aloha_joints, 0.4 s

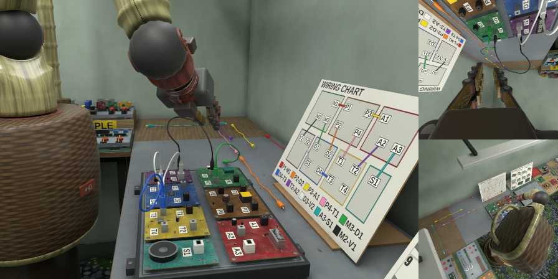R joints 26 19 35 96 55 73 21, 515 8 1010, 4 85 -52, -99 -2 -11, 21. Torso joints 256. Base. Camera 711 -701 1160, -25 93 -26, 96 26 1
[0.449, 0.340, 0.608, 1.670, 0.957, 1.279, 0.371, 0.16, 0.256, 0.000, 0.000, 0.000]

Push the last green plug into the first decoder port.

[0.302, 0.281, 0.568, 1.613, 0.832, 1.343, 0.116, 0.16, 0.256, 0.000, 0.000, 0.000]
